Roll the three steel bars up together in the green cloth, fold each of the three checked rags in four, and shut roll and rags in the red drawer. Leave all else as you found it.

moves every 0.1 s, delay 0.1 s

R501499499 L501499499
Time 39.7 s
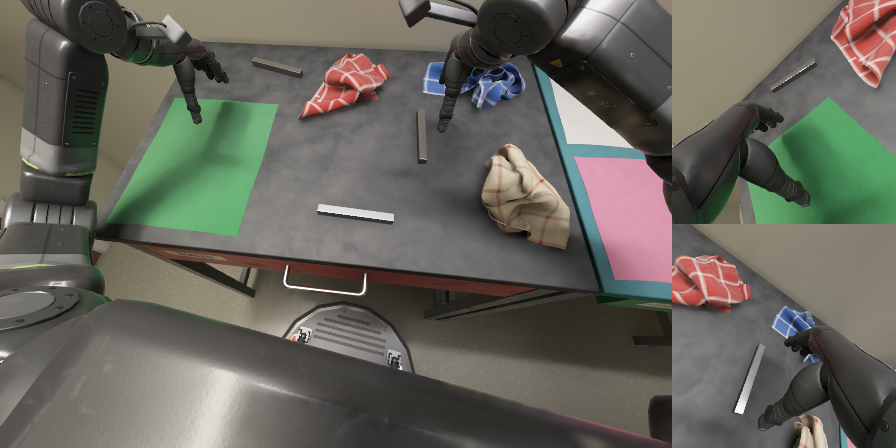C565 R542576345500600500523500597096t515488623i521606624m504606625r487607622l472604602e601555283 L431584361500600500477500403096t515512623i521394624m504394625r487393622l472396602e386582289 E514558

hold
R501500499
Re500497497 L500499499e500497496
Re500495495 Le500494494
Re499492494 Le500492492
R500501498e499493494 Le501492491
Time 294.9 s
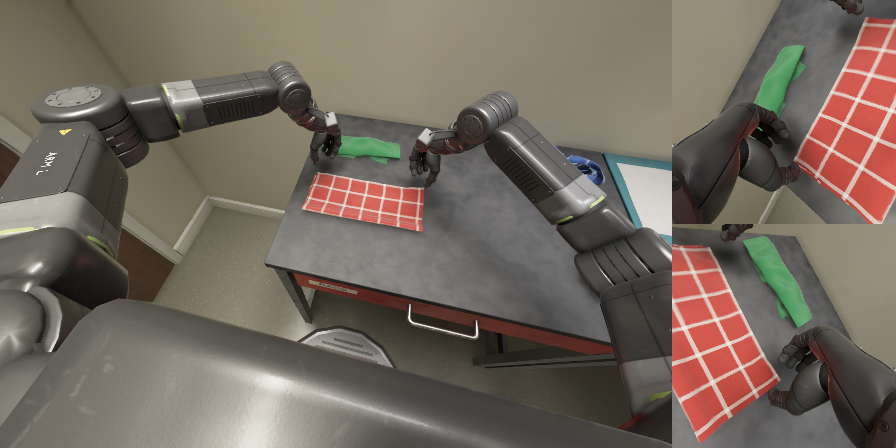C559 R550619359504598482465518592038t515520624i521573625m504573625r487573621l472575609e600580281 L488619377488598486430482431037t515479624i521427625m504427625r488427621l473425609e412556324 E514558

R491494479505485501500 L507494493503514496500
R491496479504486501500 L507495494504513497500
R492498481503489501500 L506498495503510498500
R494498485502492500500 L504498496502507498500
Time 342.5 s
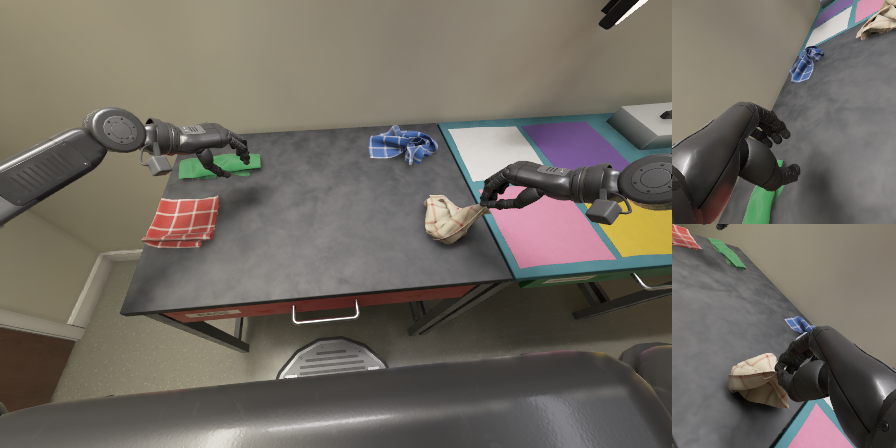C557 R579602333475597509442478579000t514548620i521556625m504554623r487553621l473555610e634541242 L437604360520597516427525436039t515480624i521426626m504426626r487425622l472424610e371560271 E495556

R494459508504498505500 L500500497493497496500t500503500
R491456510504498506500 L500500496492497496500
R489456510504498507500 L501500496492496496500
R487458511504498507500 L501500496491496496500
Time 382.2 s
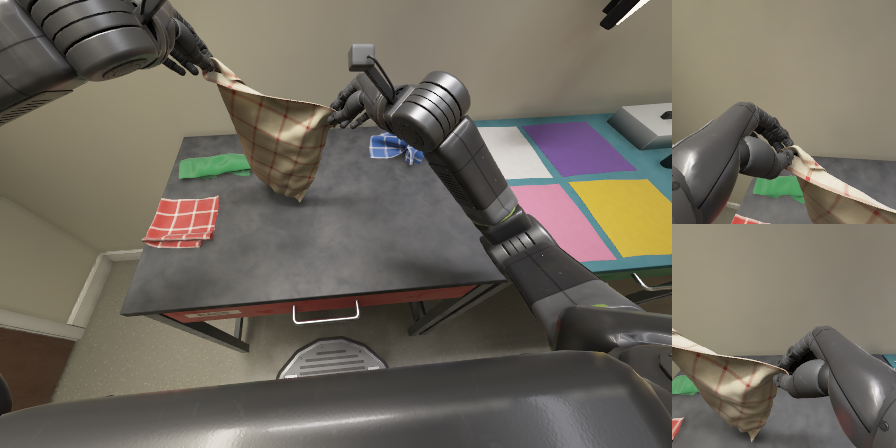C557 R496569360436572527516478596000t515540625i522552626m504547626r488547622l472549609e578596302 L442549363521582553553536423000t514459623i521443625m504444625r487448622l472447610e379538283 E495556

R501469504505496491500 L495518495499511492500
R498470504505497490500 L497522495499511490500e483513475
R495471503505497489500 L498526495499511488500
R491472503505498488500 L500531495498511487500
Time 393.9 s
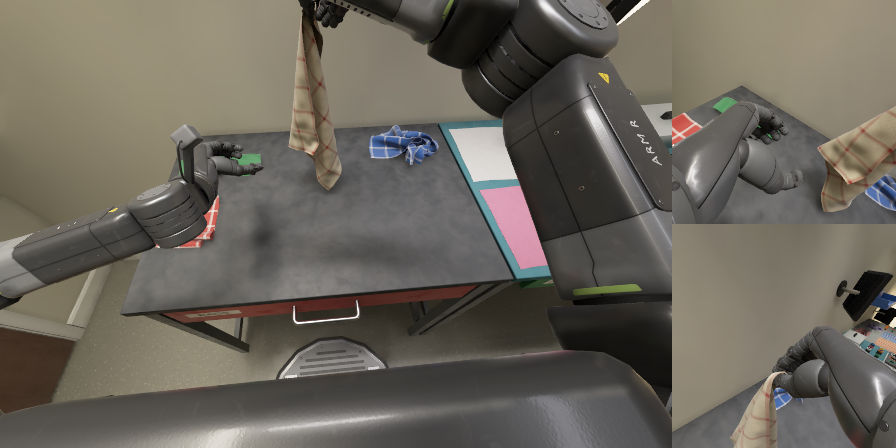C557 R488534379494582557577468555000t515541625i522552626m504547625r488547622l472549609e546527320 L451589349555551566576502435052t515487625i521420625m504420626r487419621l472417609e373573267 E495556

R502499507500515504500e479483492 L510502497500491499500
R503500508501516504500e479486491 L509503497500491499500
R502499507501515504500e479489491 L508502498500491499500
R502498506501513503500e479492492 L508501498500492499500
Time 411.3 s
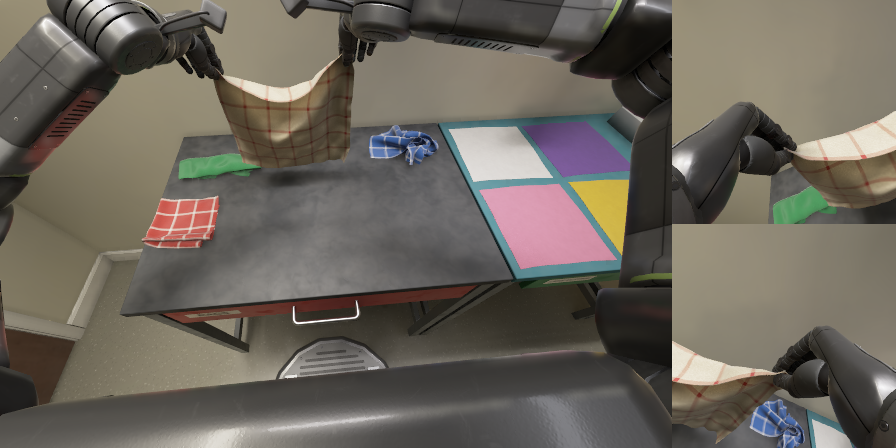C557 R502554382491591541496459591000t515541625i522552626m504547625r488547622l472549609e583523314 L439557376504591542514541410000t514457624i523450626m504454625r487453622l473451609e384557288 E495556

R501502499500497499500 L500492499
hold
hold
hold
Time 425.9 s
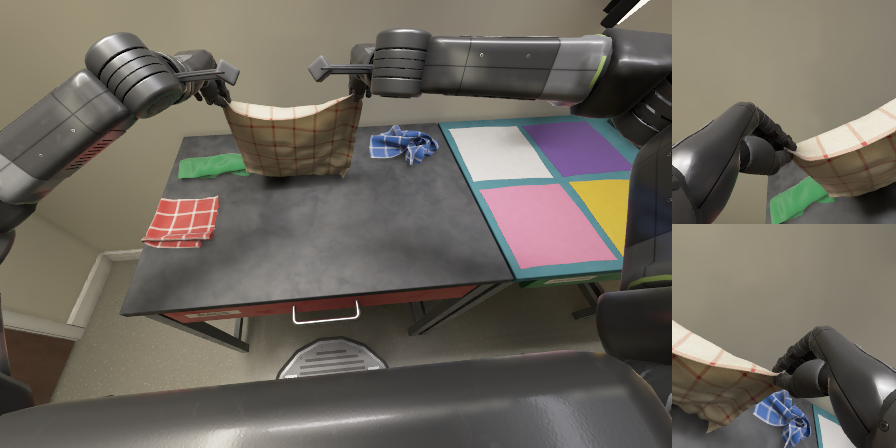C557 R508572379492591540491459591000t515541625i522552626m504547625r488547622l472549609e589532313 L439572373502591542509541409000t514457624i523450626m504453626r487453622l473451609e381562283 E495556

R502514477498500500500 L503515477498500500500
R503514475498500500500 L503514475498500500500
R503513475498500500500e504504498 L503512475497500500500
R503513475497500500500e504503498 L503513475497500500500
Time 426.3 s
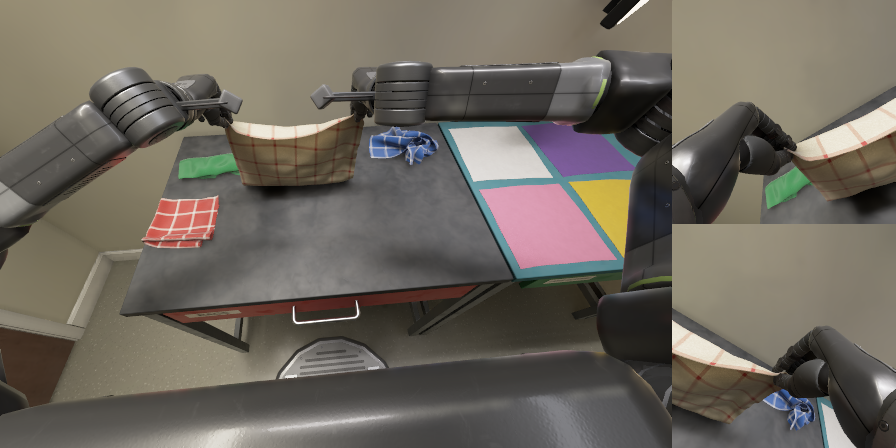C557 R508578371492592538492461592000t515541625i522552626m504547625r488547622l472549609e592535312 L439578364502592540509539409000t514457624i523450626m504453626r487453622l473451609e378565279 E495556

R502514477497500500500e502503499 L503514477497500500500
R502516478496500500500e502505499 L502517478497500500500
R502517479496500499500 L502516479496500500500
R503517479496500499500 L502517479496500500500
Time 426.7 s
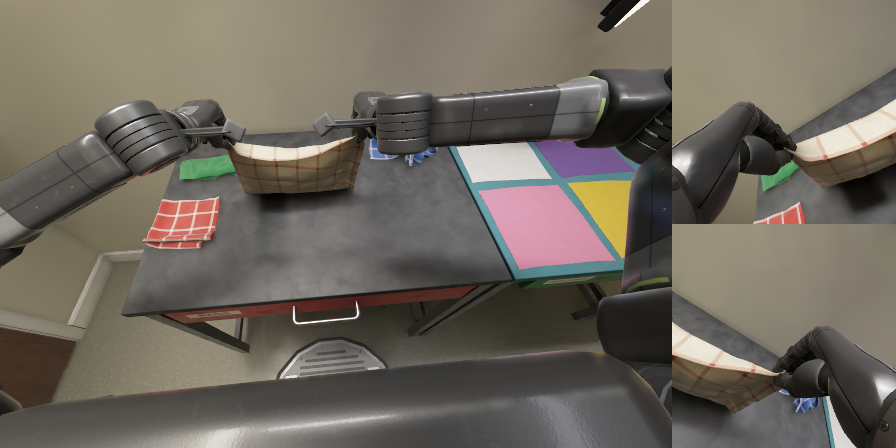C557 R509585362492593535492465593000t515541625i522552626m504547625r488547622l472549609e593537312 L440585356502593536509536407000t514457624i523450626m504453626r487453622l473451609e376566275 E495556

R502516479496500500500 L503516479496500500500
R503518479496500500500 L503518479496500500500e495502491
R502519479496500500500 L503518479496500500500
R502517479496500499500 L502517480496500499500
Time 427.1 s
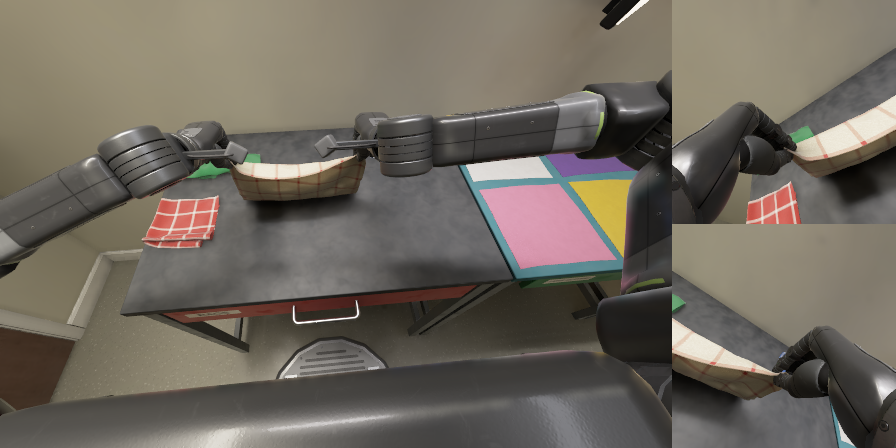C557 R510591355492595530491470595000t515541625i522552626m504547625r488547622l472549609e594540311 L441591348502595531509531405000t514457624i523450626m504453626r487453622l473451609e374568272 E495556

R502517479496500499500 L502517479495500499500
R502516478496500499500 L502516479495500500500
R502516479496500500500e501506500 L503516478495500500500
R502516478495500500500e501506500 L503516478496500500500
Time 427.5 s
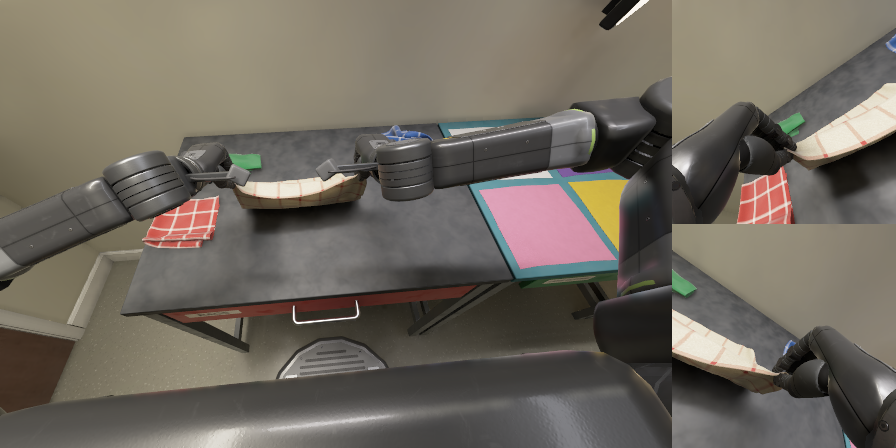C557 R511598347493597525491474596000t515541625i522552626m504547625r488547622l472549609e595543312 L442598340503597526510525404000t514457624i523450626m504453626r487453622l473451609e373570269 E495556

R502516478495500500500e499505501 L503516478496500499500
R503516479496500499500 L502515480496500500500
R502514481497500499500 L502514481496500500500
R502509486497500500500 L502509486497500500500
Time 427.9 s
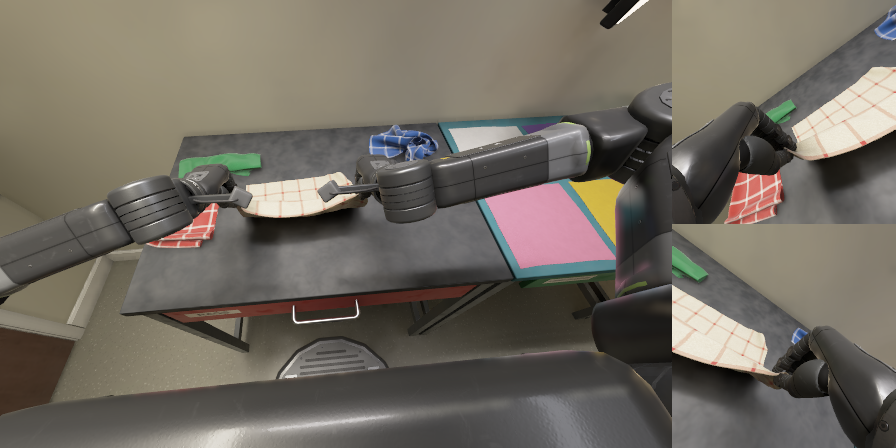C557 R511604339494598520491480598000t515541625i522552626m504547625r488547622l472549609e594545312 L443604333503598521510520403000t514457624i523450626m504453626r487453622l473451609e372571266 E495556

R501507489 L502507489
R502504494 L501504494498500500500
hold
hold
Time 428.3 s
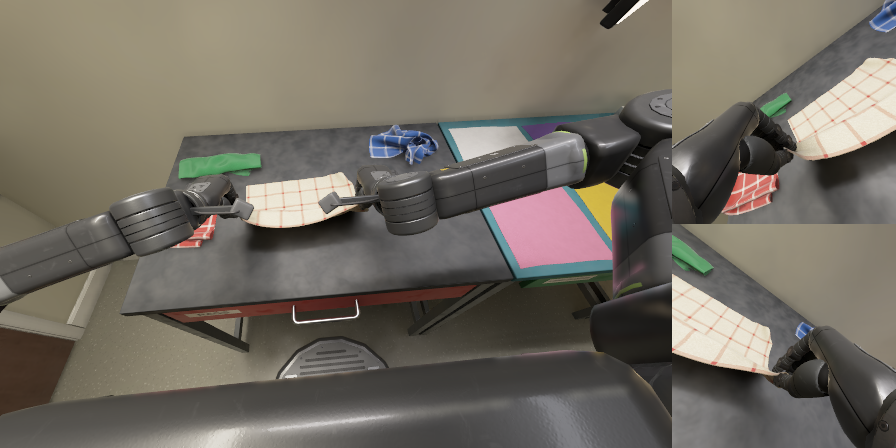C557 R512607335493598517491482598000t515541625i522552626m504547625r488547622l472549609e594547312 L443607329504598518510517402000t514457624i523450626m504453626r487453622l473451609e371572264 E495556

hold
hold
hold
R500499500
L500499500
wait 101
R500499497499501500500 L501498497500499500500
R501498493498502500500 L501497494499498500500
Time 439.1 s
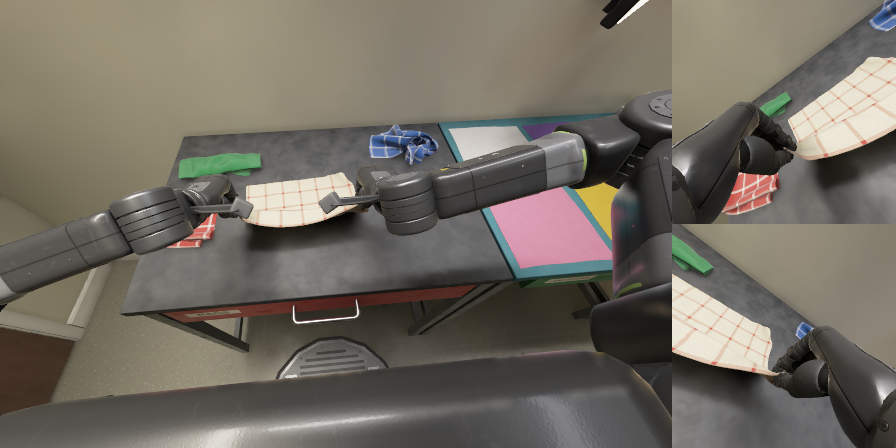C557 R512607335493598517491482598000t515541625i522552626m504547625r488547622l472549609e594547312 L443607329504598518510517402000t514457624i523450626m504453626r487453622l473451609e371572264 E495556

R501497489496503500500 L501496491497497499500
R502496486496505500500 L501496489496495499500
R502495485495505500500 L502496487495495499500
R502495485495505500500 L502496487495495500500e503497507
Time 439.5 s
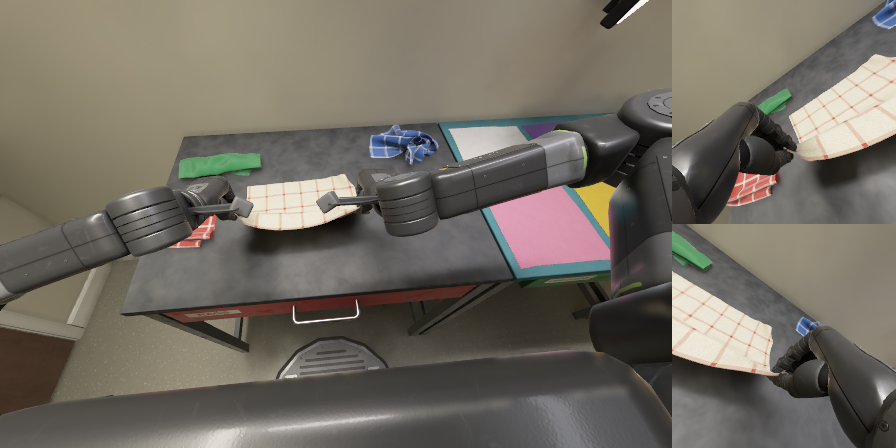C557 R512606332494599514495486599000t515541625i522552626m504547625r488547622l472549609e593547313 L443606326504599515514514402000t514457624i523450626m504453626r487453622l473451609e371572265 E495556

R502496486495505500500 L501496487495495500500
R502496486496505500500 L501495488496495500500
R502497488496505499500 L501497490496495499500
R501497491 L501497493
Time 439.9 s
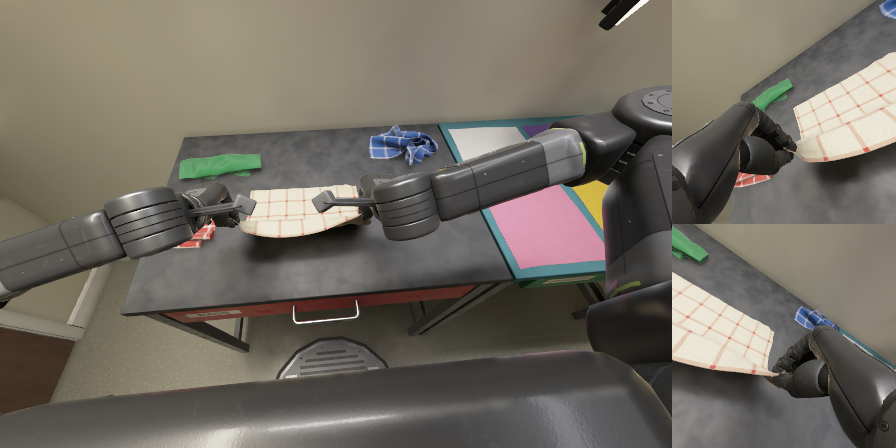C557 R513605327495600508502492600000t515541625i522552626m504547625r488547622l472549609e591547314 L443605322504600509520508402000t514457624i523450626m504453626r487453622l473451609e372572267 E495556

hold
L501499498499500500500
hold
L501499500
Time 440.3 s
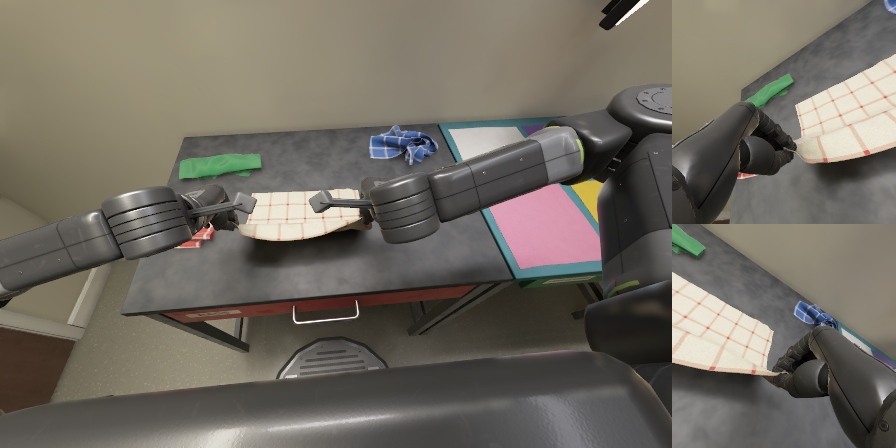C557 R513605325496600506504494600000t515541625i522552626m504547625r488547622l472549609e590547314 L443605320504600507523506403000t514457624i523450626m504453626r487453622l473451609e373572268 E495556

hold
hold
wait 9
R501499504498502501500 L500499504499499499500
R501500510496503502500e505495498 L498499509497497498500
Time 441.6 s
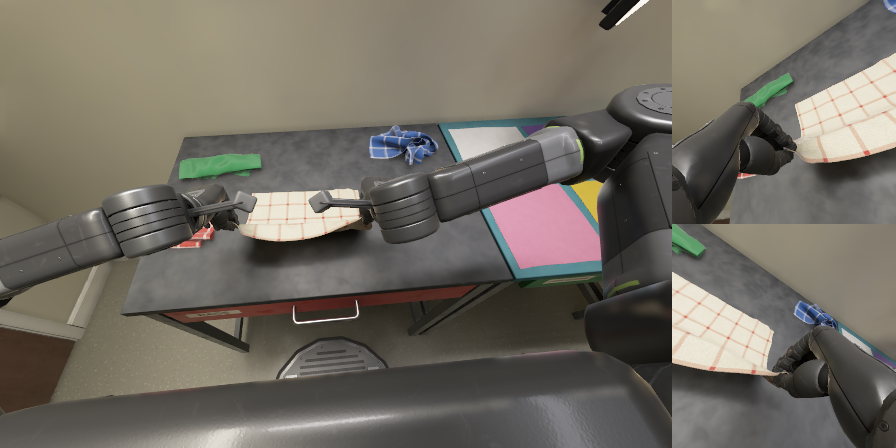C557 R513605325496600506504494600000t515541625i522552626m504547625r488547622l472549609e590547314 L443605320504600506523505403000t514457624i523450626m504453626r487453622l473451609e373572268 E495556

R501501517494504503500e507498496 L497501516495496497500
R501503520493504503500e508500496 L496502521494495496500
R501503522493505503500e506502497 L496503523493495496500
R501505522492505503500e505502498 L497504522493495495500
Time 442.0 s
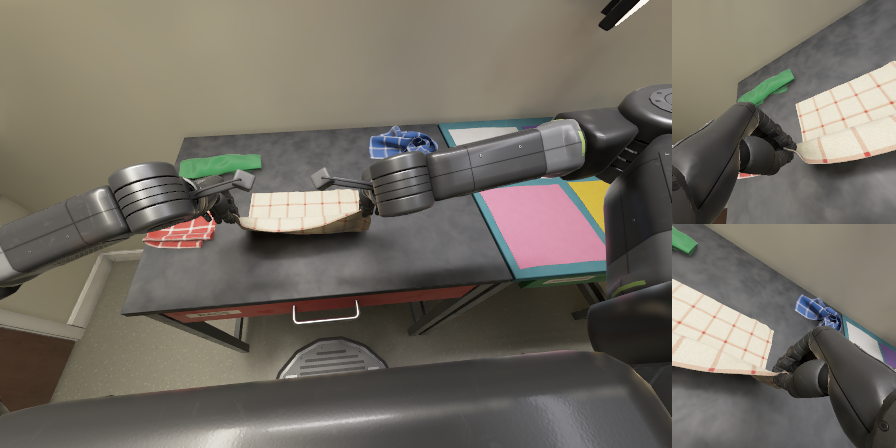C557 R513606331492600498510502600000t515541625i522552626m504547625r488547622l472549609e592547313 L442606326509600500528498404000t514457624i523450626m504453626r487453622l473451609e374572270 E495556

R501505521493504503500e504502498 L497505521493496496500
R500505521493504503500e503503499 L497505521494497496500
R500506520494502503500e499502500 L498507520494498497500
R499508519494501502500 L498508520494499497500
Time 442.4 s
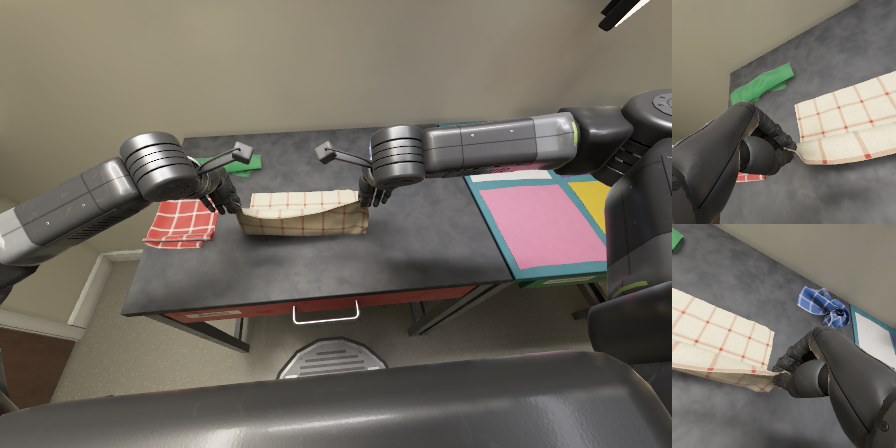C557 R512608339488599489515513598000t515541625i522553626m504547625r488547622l472549609e593547313 L441608334514599491533487406000t514457624i523450626m504453626r487453622l473451609e376572273 E495556

R499509518494500501500 L498509519495500498500
R499510518494500501500 L498510519495500498500
R499511516495500501500 L498511517495500499500
R499511514496500501500 L499510515496500499500
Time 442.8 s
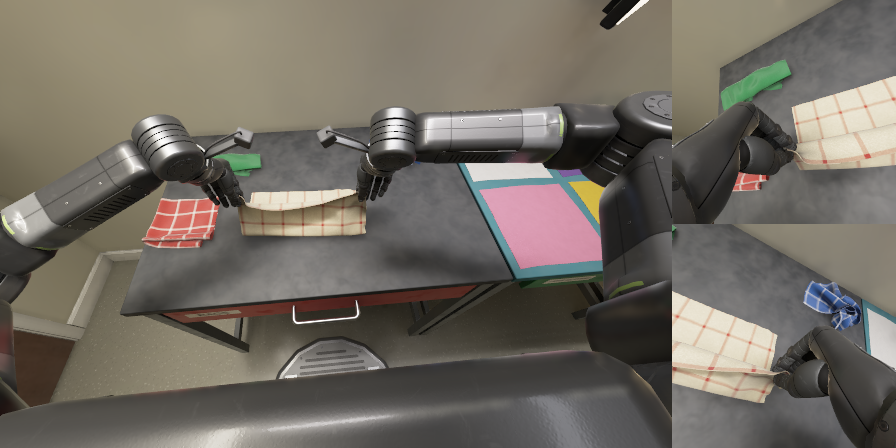C557 R512612345487597481515521597000t515541625i522553626m504547625r488547622l472549609e592548313 L440612341517597484532479408000t514457624i523450626m504453626r487453622l473451609e379573276 E495556

R500509511497500501500 L499508511497500499500
R500506508497500501500 L500507507498500499500
R500503503
L501501501
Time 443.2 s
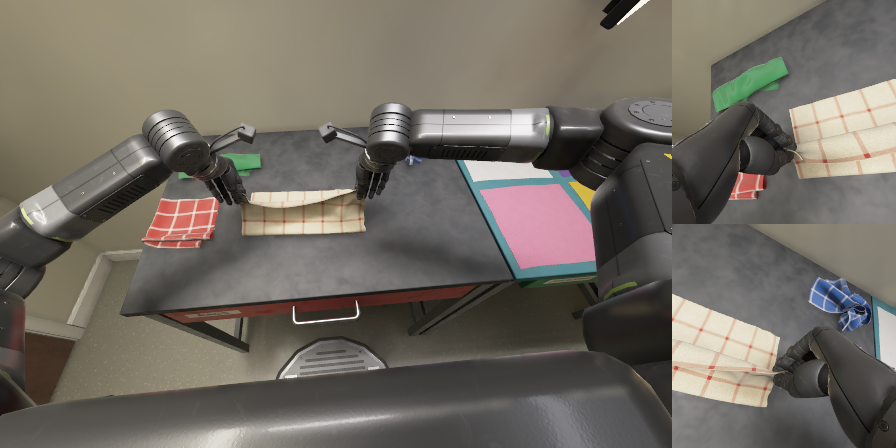C557 R512615349486596476514526596000t515542625i522553626m504547625r488547622l472549609e591551314 L440615345519596480532474409000t514457624i523450626m504453626r487453622l473451609e381575279 E495556

hold
hold
hold
hold
hold
L500498499
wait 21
R501502503498500500500 L500502503497500499500
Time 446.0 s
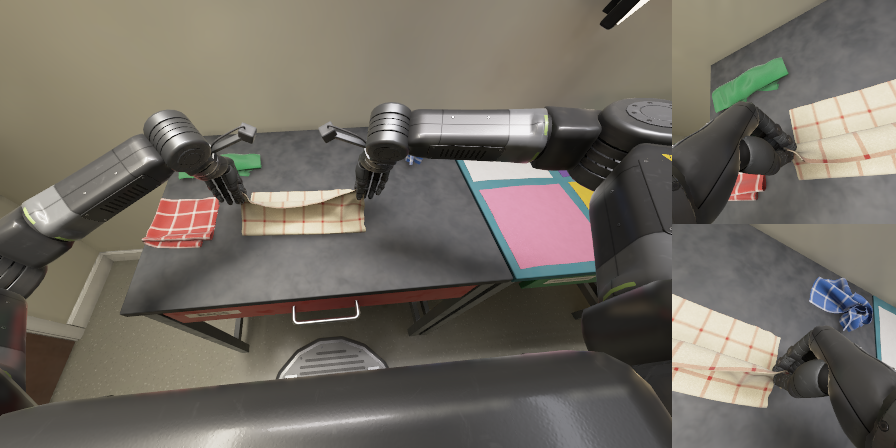C557 R511615349486596476514526596000t515542625i522553626m504547625r488547622l472549609e590551314 L440615345518596480532475409000t514457624i523450626m504453626r487453622l473451609e381575279 E495556

R500505507495500501500 L499505507495500498500
R500508513491500501500 L498508513492500497500
R500510516489500502500 L498510516490500496500
R500512517489500502500 L497512517489500496500
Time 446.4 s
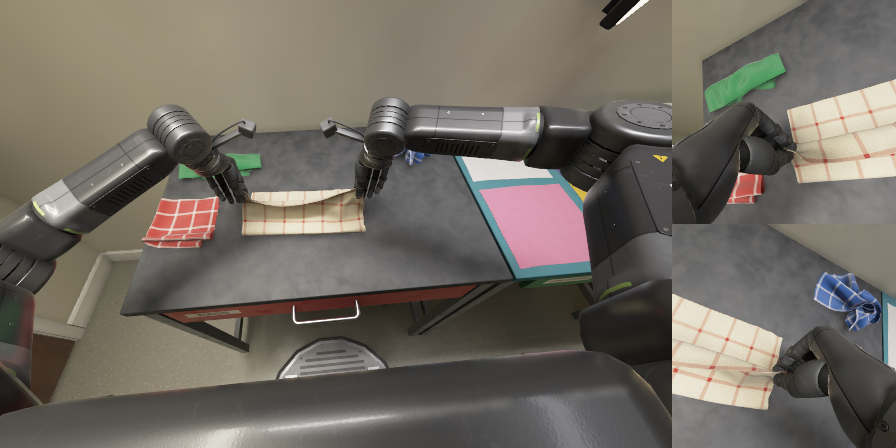C557 R511618353485594469514533593000t515542625i522553626m504547625r488547622l472549609e589552315 L440617349521594473531467411000t514457624i523450626m504453626r487453622l473451609e383575281 E495556

R500514516489500502500 L498513517489500496500
R500514516489500502500 L498514516489500497500
R500514515488501502500 L499514516489500497500
R500515514489501502500 L499515515489501497500
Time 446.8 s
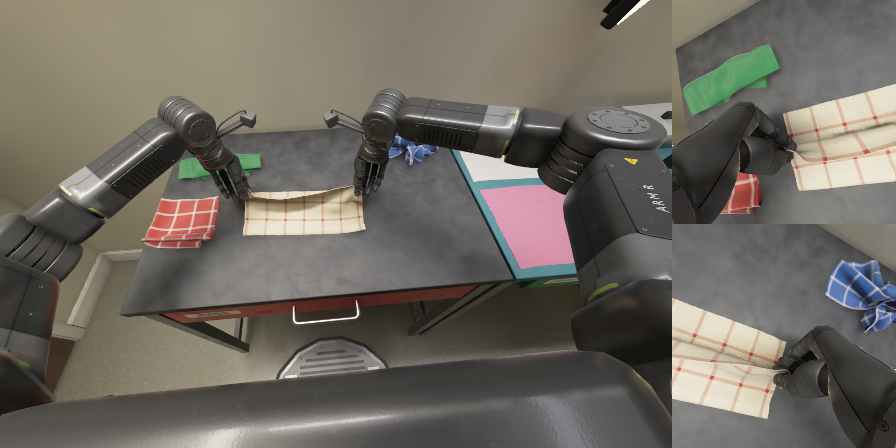C557 R511623358483588455513547587000t515542625i522553626m504547625r488547622l472549609e584555316 L439623354526587459529452417000t514457624i523450626m504453626r487453622l473451609e389576286 E495556

R500515514490500502500 L499515515490502497500
R501514513491500501500 L499514513491502497500
R501512511492500501500 L499512511493502498500
R500510508493500501500 L500510508494501498500
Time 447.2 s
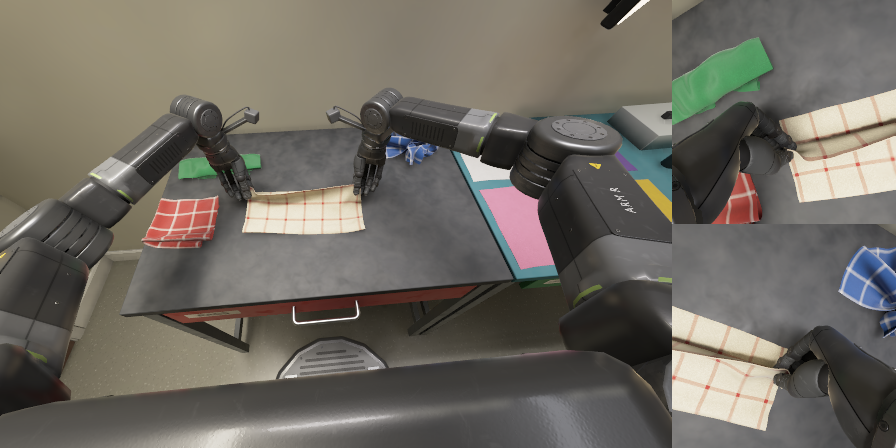C557 R511628363481580443513559580000t515542625i522553626m504547625r488547622l472549609e577560318 L438628359529580447525440424000t514457624i523449626m504453626r487453622l473451609e397576293 E495556

R500508505495500501500 L500507506496501499500
L500504503498500499500
hold
hold
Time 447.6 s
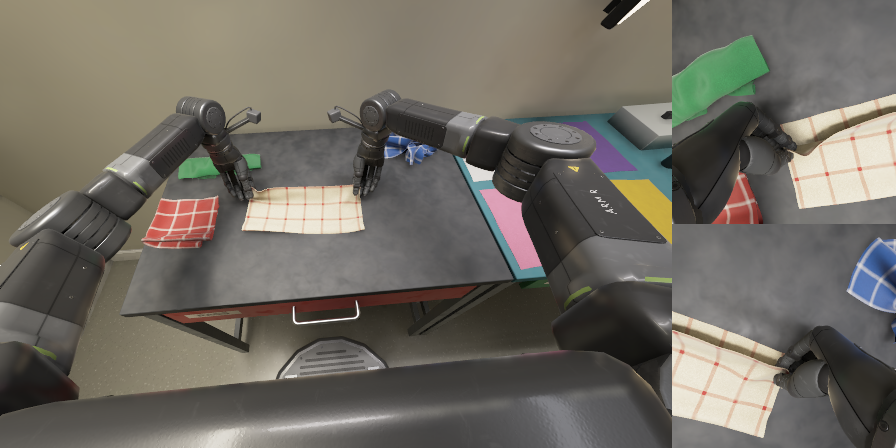C557 R511631365480576439512564576000t515542625i522553626m504547625r488547622l472549609e571562319 L438631362530576443523436427000t514457624i523449626m504453626r487453622l473451609e403576296 E495556

hold
hold
hold
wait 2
R500499499
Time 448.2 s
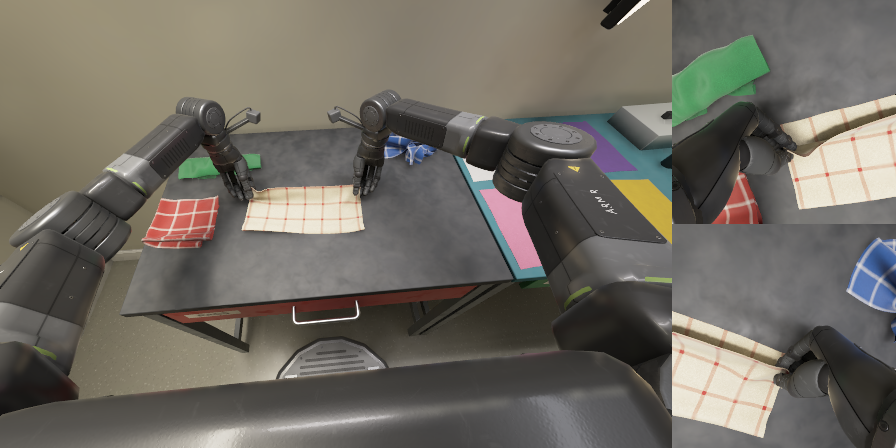C557 R511631365480577439512564576000t515542625i522553626m504547625r488547622l472549609e572562319 L438631362530576443523436427000t514457624i523449626m504453626r487453622l473451609e403576296 E495556

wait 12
R501500498 L501499496
R501500497 L501500494
R501501496 L501501492
L501502492
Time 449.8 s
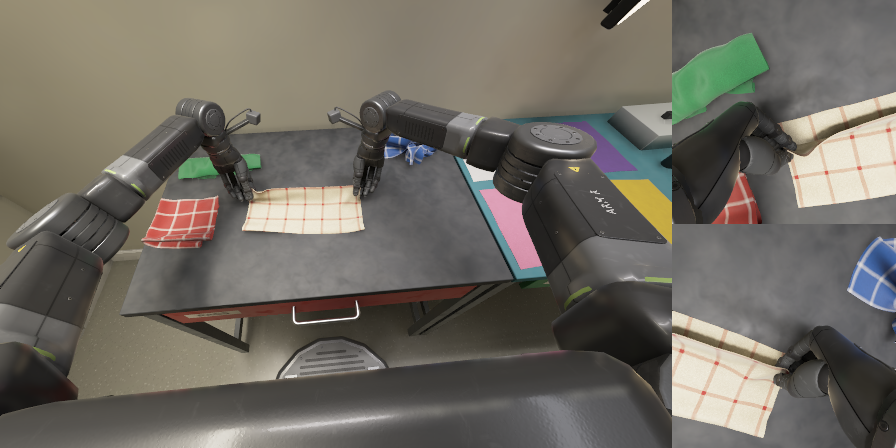C557 R511631365480577439512564576000t515542625i522553626m504547625r488547622l472549609e572563319 L438631361530577443523436427000t514457624i523450626m504453626r487453622l473451609e402577296 E495556

hold
R500500499
hold
hold
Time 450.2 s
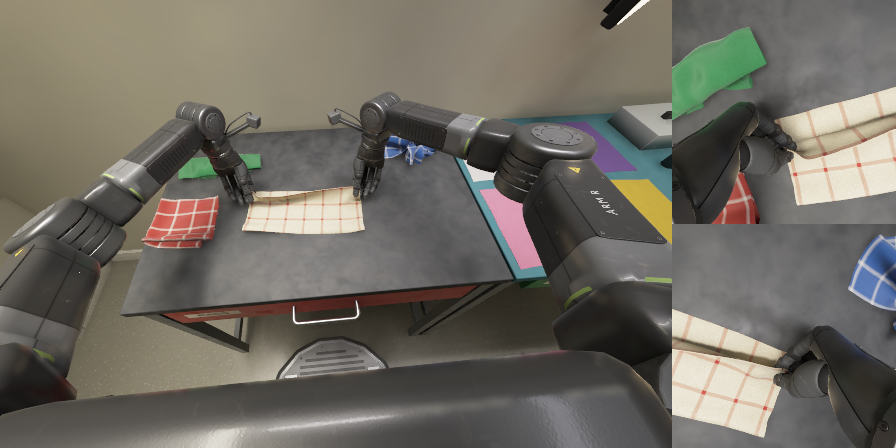C557 R511632364480577439512564576000t515542625i522553626m504547625r488547622l472549609e572563319 L439632359530577443523436427000t514457624i523450626m504453626r487453622l473451609e401578295 E495556

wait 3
Rt501513495i498491497m500497498r500502500l500502500 Lt502489496i497509497m500502498r500498500l499498500
Rt501502498i499500499m500507500r500508500l499509501 Lt501500499i498499499m499492501r500492501l497490501
Rt500489500i499509499m500513500r499518500l499516501 Lt501513501i499487501m500485501r499480502l499483501
Rt500484500i500514499m501516500r500522502l500517500 Lt501517501i500483500m500483501r500485500l500482500
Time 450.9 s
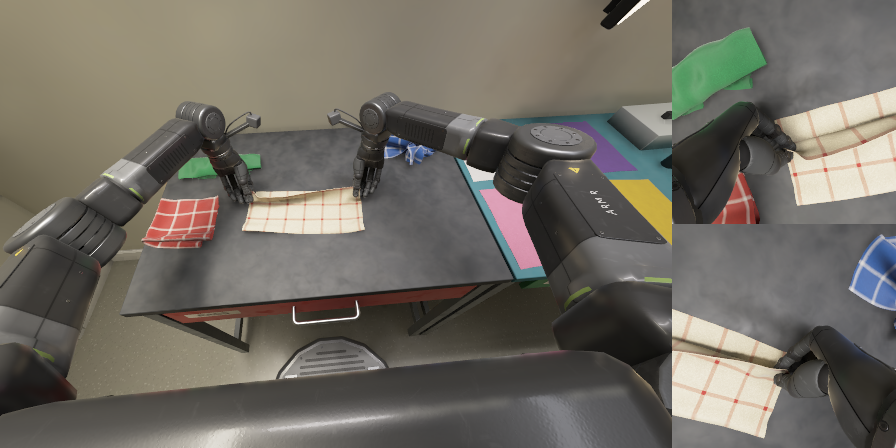C557 R511632364480577439512564576000t515542624i521554627m503548625r488549621l472552610e572563319 L439632359530576443523436427000t514457624i522449626m504452625r487450622l472449610e401578295 E495556

Rt500483500i500515499m501514500r500514500l501511499 Lt503518500i499483498m500486499r501491499
Rt500491500i500509500m500510500l501506499 Lt501509500i499490498m500490499r501495499l501494499
Rt500497500i500502500m500505500l500504499 Lt500503500i499497500m500495500l501497499
Lt500499500
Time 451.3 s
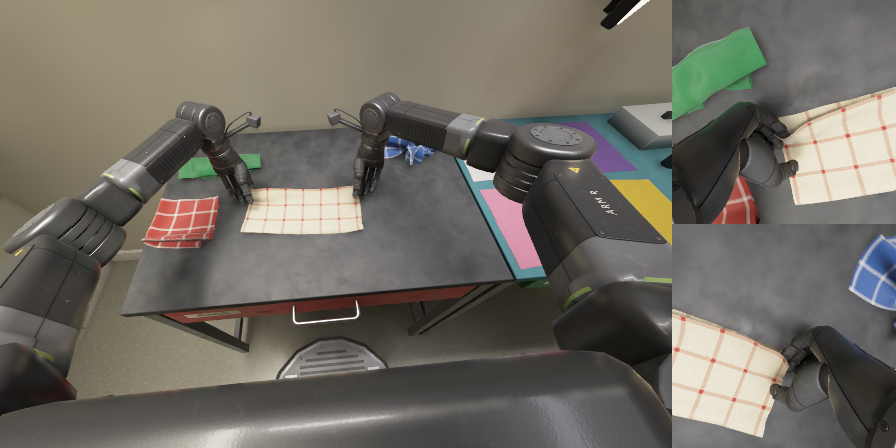C557 R511632364480577439512564576027t515525624i521568625m504566625r487568622l472568609e572563319 L439632359530576443523436427027t515475624i521431625m504434625r488435622l472431610e401578295 E495556

Rl500501500
Lt500499500i500502500
hold
hold
Lm500499500
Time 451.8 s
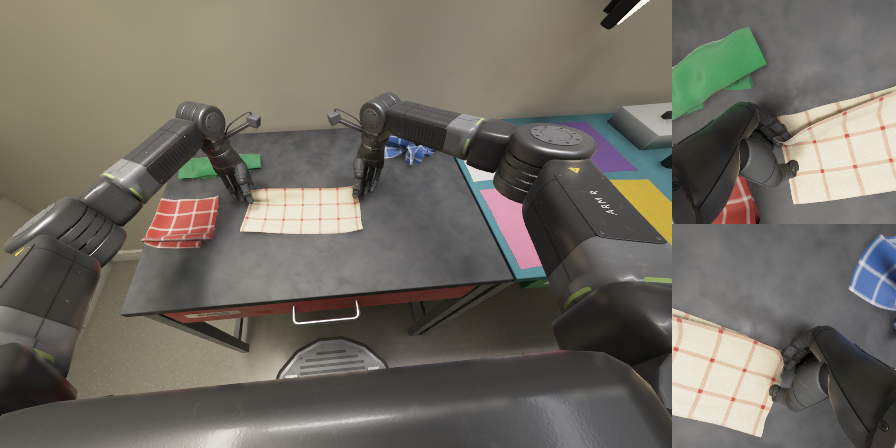C557 R511632364480577439512564576028t515525624i521568625m504568625r487568622l472570609e572563319 L439632359530576443523436427027t515474624i521432626m504433625r488432622l472429609e401578295 E495556

R503498501e499496501 L498498501i500501499
R507496506501500500500 L493496505501500501500
R512493511503500500500 L488493509503500501500
R515490515505500499500 L485490512505500502500
R514487513507498499500 L486488510506502502500i500499500e494490500
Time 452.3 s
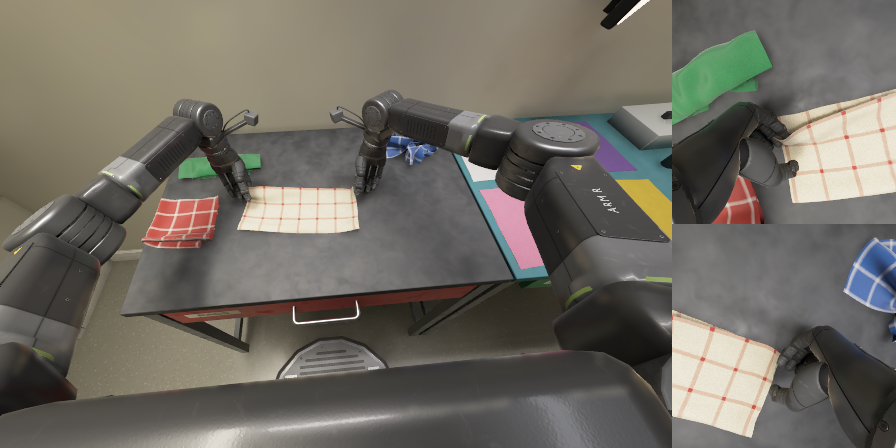C557 R513631367480577440512563577028t515525624i521568625m504568625r487568622l472570609e572561319 L436631361529577444523437426026t515474624i521433625m504432625r488432622l472429609e401577295 E495556

R510485507509495499500 L490486505508505503500
R506485500510491499500 L494484500510508503500
R504483498511488498500 L497482497511511503500
R502481497512486498500 L498480497512512503500i500500501
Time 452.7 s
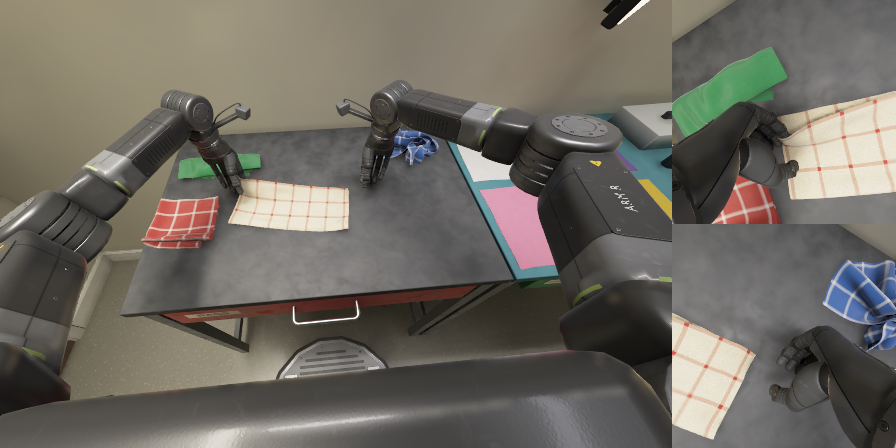C557 R517627370485583447508554583028t515525624i521568625m504568625r487568622l472570609e577558318 L432627364524583450521446419027t515474624i521432625m504432625r488432622l472429609e397574294 E495556

R502479497513486498500 L499479497512513504500
R502479497512487499500 L499479496512512504500
R501479497511488499500 L501479496511511503500
R500481497509490499500 L500481496509509502500
